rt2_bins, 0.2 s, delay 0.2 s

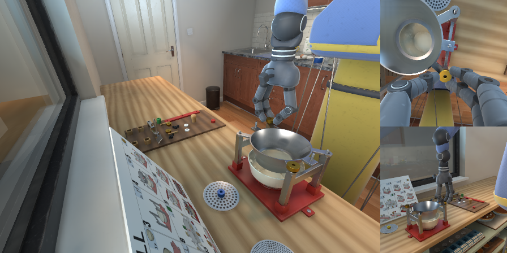R 535 -49 177, 0 0 -100, -4 -100 0, 15, tips 0 -19 176, 15 21 178, -15 15 176. Base. Camera 1030 261 455, -44 -75 -49, -84 54 -6

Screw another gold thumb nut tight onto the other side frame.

0 129 127 128 127 127 53 254 128 128 128 128 128 128 128 128 128 128 128 128
